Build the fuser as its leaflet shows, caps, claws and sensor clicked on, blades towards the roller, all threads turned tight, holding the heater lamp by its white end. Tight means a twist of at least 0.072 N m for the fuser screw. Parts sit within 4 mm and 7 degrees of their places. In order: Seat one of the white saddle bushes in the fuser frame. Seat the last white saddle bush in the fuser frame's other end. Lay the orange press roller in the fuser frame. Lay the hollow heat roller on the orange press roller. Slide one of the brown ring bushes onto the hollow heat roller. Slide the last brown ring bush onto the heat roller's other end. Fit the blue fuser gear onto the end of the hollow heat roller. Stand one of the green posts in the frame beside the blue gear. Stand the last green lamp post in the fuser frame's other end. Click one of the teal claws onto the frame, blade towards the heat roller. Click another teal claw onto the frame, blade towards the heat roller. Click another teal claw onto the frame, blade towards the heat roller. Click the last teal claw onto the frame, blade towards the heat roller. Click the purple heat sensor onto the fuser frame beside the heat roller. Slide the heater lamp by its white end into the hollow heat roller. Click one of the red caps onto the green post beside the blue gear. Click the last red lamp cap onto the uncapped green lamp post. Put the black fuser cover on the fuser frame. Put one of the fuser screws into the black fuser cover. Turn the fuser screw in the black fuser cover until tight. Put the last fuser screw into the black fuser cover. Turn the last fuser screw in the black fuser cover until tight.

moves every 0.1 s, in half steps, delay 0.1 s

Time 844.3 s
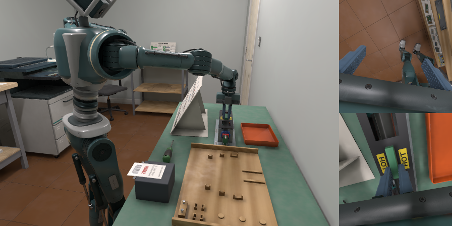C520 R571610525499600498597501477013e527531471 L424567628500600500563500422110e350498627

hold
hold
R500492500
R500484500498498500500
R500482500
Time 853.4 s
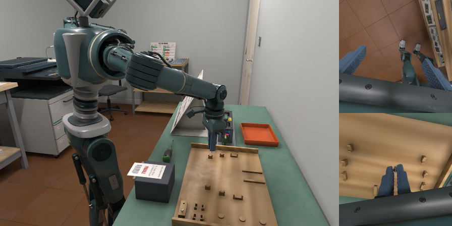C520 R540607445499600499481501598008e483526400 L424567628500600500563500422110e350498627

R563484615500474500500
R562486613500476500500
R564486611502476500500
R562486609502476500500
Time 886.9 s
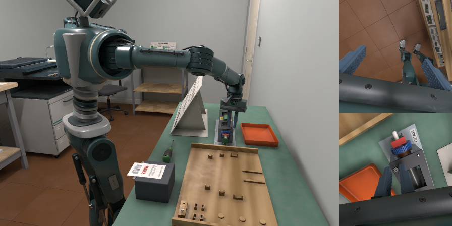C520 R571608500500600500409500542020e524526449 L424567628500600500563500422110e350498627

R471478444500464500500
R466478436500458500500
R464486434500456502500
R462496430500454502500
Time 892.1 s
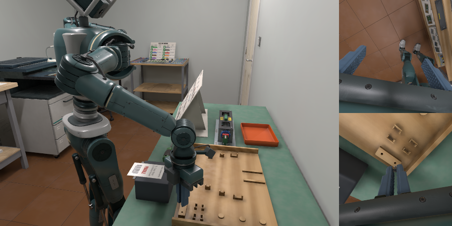C520 R507616383500600499561499421008e442526393 L424567628500600500563500422110e350498627

R500496500
hold
R500500500
B501501500
B506505500
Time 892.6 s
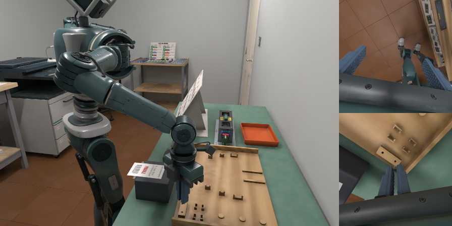C520 R508615383500600499561499421008e442525393 L424567628500600500563500422110e350498627

B515512500
B525521500
B533527500
B537530499
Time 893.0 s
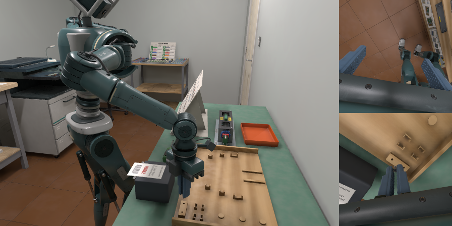C520 R509615392500600499561499421008e443525400 L426566637500600500563500422110e352498634

B535529499
B530525500
B521517500
B510508500
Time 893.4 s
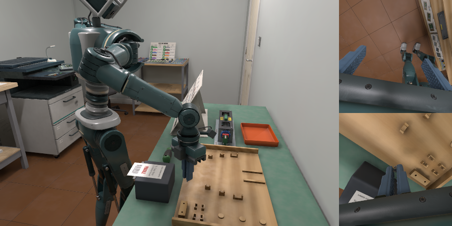C520 R513614410500600499561499421008e447525418 L430567655500600500563500422110e356498652

hold
hold
hold
hold
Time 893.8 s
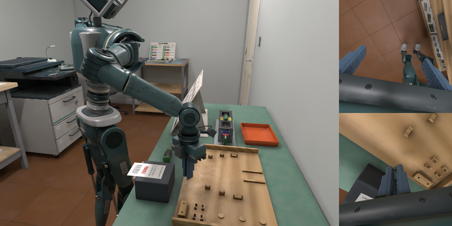C520 R513615411500600499561499421008e447525421 L430566656500600500563500422110e357498656

hold
hold
hold
R511484519500488500500
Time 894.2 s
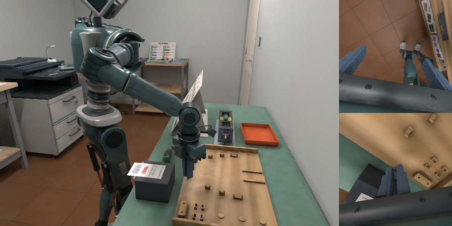C520 R513615411500600499561499421008e447525421 L430567656500600500563500422110e357498655

R522470541500474500500
R534460562500458500500
R542460574500450500500e530488498
R553470583500444500500e548498499
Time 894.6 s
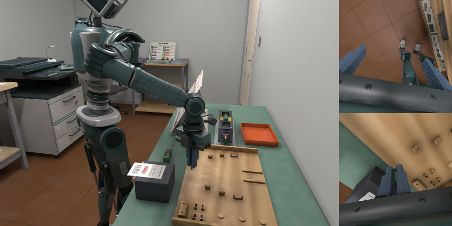C520 R519608421500600499577499436008e450522421 L430567656500600500563500422110e357498655

R557484587500440502500e562504498
R564492596500434502500e578508503
R570492604502430500500e591506509
R570496606500428500500e597508516
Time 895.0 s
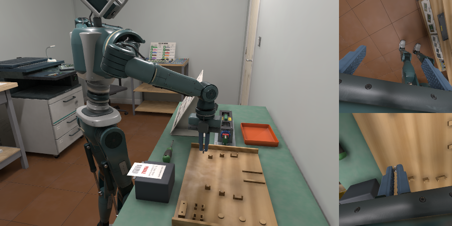C520 R532605440500600499597500476008e462522421 L431566656500600500563500422110e357498655

R572494606500428498500e599510522
R570494606500428500500e602512532
R570492608502428500500e603510540
R568494608502426500500
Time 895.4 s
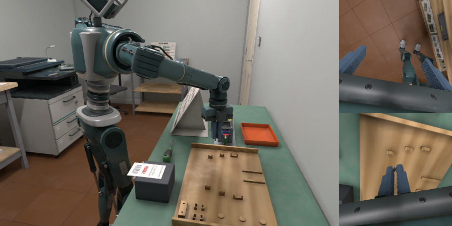C520 R547604463500600499596501528008e483524426 L431566656500600500563500422110e357498655

R566494608500426500500
R560494609500428500500
R558494609500428500500
R554494609500426500500
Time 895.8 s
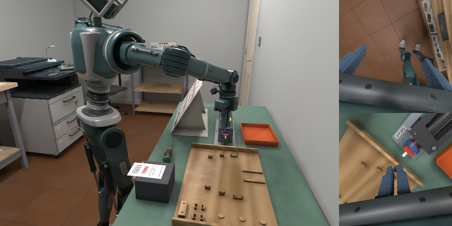C520 R560602486500600499568501573008e504525437 L431567656500600500563500422110e357498655

R551492611500426500500
R545494614502428498500e567500586
R539494614502428498500
R533492614500426498500
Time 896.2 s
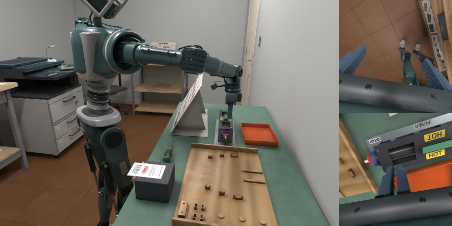C520 R571601509500600500521501598008e519527454 L431566656500600500563500422110e357498655

R525494613500428500500
R518494603500434500500
R511496593500442500500
R503500580500450500500
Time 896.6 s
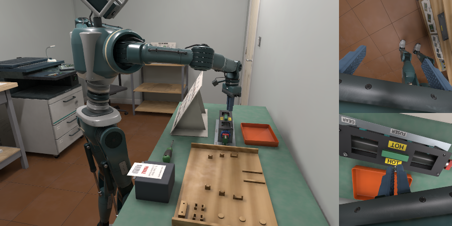C520 R575600532499600499472500596008e529527474 L431567657500600500563500422110e357498655

R494506572500456500500
R484516575502456500500
R479522581502454500500
R480522571500462498500
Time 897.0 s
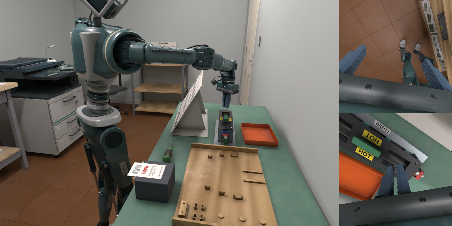C520 R574602548499600499441500581008e532529487 L431567656500600500563500422110e357498655

R485518553500472498500
R492514527500484500500
R497510510
hold
